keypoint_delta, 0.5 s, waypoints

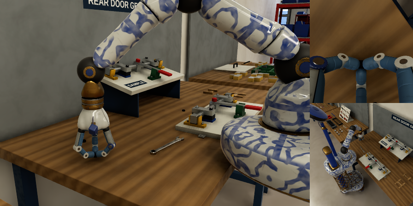R -173 358 713, -1 100 -1, -95 -1 31, 8, tips 0 -12 131, 10 5 131, -11 6 131. Base. Camera 376, 0 26 96, 100 0 0

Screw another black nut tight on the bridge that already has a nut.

R600481605495499514510499486t500503498i495497496m505498496 B500500500
